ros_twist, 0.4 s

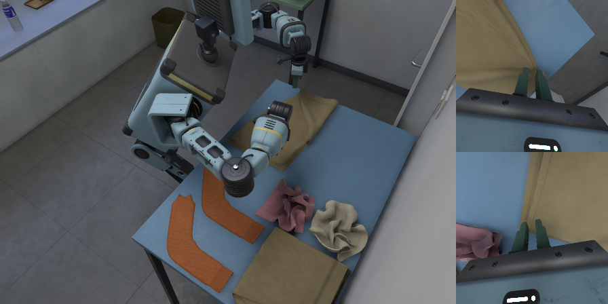R 430 -191 875, -1 0 -100, 0 100 0, 15. L 485 202 891, 1 0 -100, 2 100 0, 15. Base. Camera 420 -1101 1962, -12 62 -77, 99 17 -3

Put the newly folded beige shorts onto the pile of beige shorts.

right_twist: {linear: {x: 0.034, y: 0.043, z: -0.007}, angular: {x: 0.00, y: 0.00, z: -0.10}}
right_gripper: {position: 0.024}
left_twist: {linear: {x: -0.028, y: -0.032, z: -0.009}, angular: {x: 0.00, y: 0.00, z: -0.10}}
left_gripper: {position: 0.024}
cmd_vel: {linear: {x: 0.000, y: 0.000}, angular: {z: 0.000}}
